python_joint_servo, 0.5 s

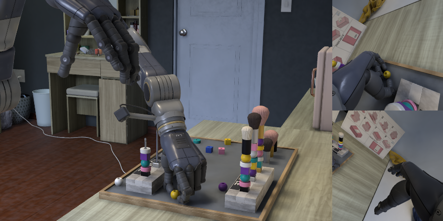R joints 0 28 12 119 2 -111 -12, 460 -245 1098, 0 0 -100, 100 0 0, 96, tips 15 -12 123, 21 106 124, 4 106 125, -13 107 122, -28 104 102. L joints 24 37 -84 67 35 -38 6, 501 -14 808, 0 0 -100, -72 69 0, 15, tips 17 -26 106, 17 -68 108, 6 -43 74, -10 -40 66, -22 -39 60. Torso joints 698. Base. Camera 822 -856 1198, -37 90 -22, 92 38 1
right.servo_j([-0.002, 0.493, 0.216, 2.083, 0.032, -1.933, -0.202])
right.gripper.move(0.096)
right.move_thumb(0.015, -0.012, 0.123)
right.move_index(0.021, 0.106, 0.124)
right.move_middle(0.004, 0.106, 0.125)
right.move_ring(-0.013, 0.107, 0.122)
right.move_little(-0.028, 0.104, 0.102)
left.servo_j([0.416, 0.649, -1.469, 1.166, 0.610, -0.663, 0.099])
left.gripper.move(0.015)
left.move_thumb(0.017, -0.026, 0.106)
left.move_index(0.017, -0.068, 0.108)
left.move_middle(0.006, -0.043, 0.074)
left.move_ring(-0.010, -0.040, 0.066)
left.move_little(-0.022, -0.039, 0.060)
torso.move(0.698)
base.move(0.000, 0.000, 0.000)

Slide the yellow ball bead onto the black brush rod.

left.gripper.move(0.006)
left.move_thumb(0.018, -0.031, 0.106)
left.move_index(0.019, -0.060, 0.108)
